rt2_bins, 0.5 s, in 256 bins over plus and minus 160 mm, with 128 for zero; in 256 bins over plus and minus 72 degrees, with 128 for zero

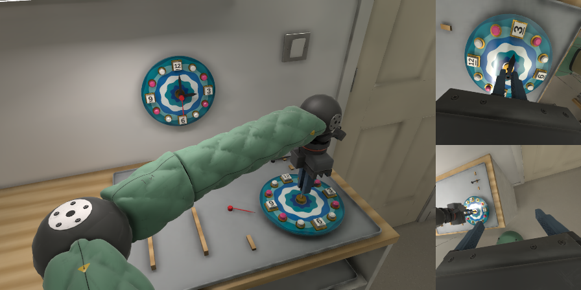R 596 -506 351, 36 10 -93, -17 -97 -17, 110. L 706 -197 81, 0 1 -100, -98 22 0, 13. Camera 329 244 583, 73 -38 -57, -47 -88 -2

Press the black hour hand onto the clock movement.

0 128 128 128 128 128 128 0 127 128 124 128 128 128 255
